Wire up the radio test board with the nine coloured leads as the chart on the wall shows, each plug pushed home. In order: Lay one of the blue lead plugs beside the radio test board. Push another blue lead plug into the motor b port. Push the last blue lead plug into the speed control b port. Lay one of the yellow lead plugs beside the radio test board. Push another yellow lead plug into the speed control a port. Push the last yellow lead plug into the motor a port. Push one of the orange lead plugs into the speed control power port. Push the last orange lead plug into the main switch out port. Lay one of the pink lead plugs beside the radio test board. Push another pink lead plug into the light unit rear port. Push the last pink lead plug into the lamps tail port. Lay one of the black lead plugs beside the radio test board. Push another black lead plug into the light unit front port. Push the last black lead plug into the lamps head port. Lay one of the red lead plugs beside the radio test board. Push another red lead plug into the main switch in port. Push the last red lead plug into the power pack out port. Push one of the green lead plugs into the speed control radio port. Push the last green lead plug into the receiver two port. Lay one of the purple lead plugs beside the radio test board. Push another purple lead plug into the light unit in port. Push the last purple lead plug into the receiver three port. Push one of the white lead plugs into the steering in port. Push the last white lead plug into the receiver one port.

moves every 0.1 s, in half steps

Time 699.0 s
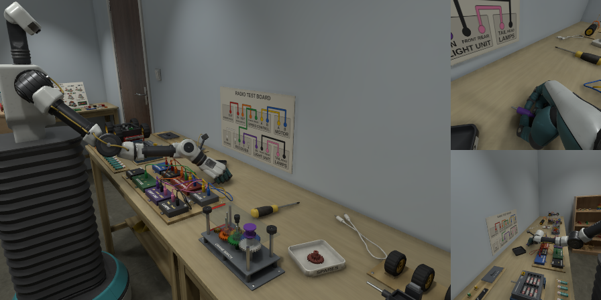C518 R494638556530585542582500442002t518534607i519559608m507543574r490540566l479539559e380588536

Rt501514492i503486491m500500497r500500497l500500498
Rt503523485i505479484
Rt502519488i504482488m500500497r500500497l501500497
Rt501515492i503486492m500500497r500500497
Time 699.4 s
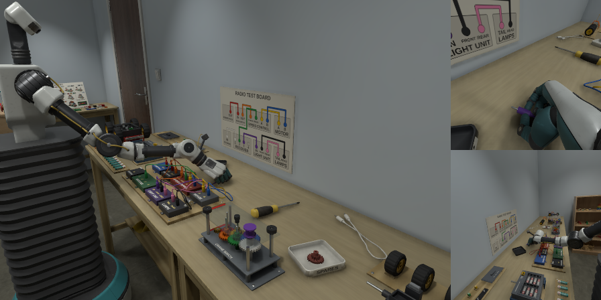C518 R494638556530586542582500442000t518535605i519556607m507543571r490540563l479539557e380588536

R498494501t501511495i502489495m500500497r500500497l501501498
R498490501i502489494m500500497r500500497l500500498
R498484501m500500497r500500497l500500498
R496474502
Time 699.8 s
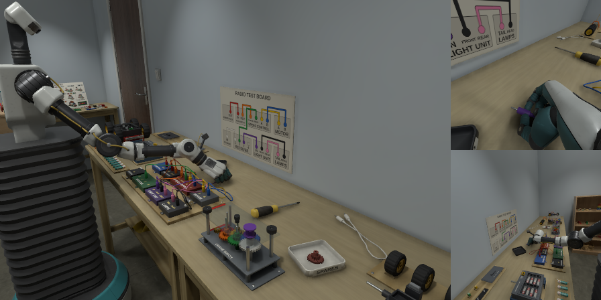C518 R494637556530586542582500442000t518535606i519556608m507543568r491540560l479540554e380589536

R496464500m500500497r500501497l500501498
R496460500
R497470499
Rm500501498r499501499l500501499
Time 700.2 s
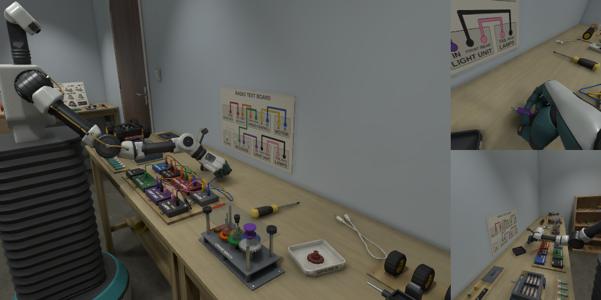C518 R494631556530585542582500442000t518535606i519556608m507543564r491541557l479541552e379589534

hold
hold
R496462502r500502499
R496426502499498498500
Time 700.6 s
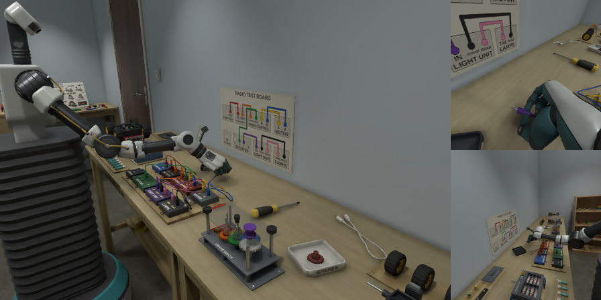C518 R494627556530585542582500442000t518535606i519556608m507544563r490542556l478542551e379589534

R496396500492488497500t501512493i502488492m500501500
R493390499483476497500
R492404502471458496500t501511494i501489493
R490432503464446495500i497490494
